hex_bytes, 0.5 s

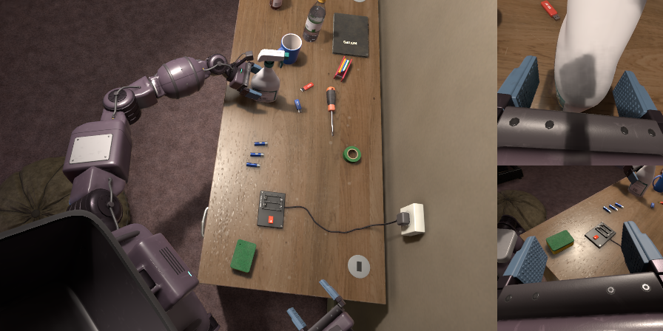R 188 859 -45, -58 24 78, 72 -30 63, 94. L 89 1063 686, 89 43 -13, -15 0 -99, 94. Camera 1146, 5 94 32, 100 -5 0

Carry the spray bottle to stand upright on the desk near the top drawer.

8008007FE7FF8008000007FF80386E7F77EF8007B5
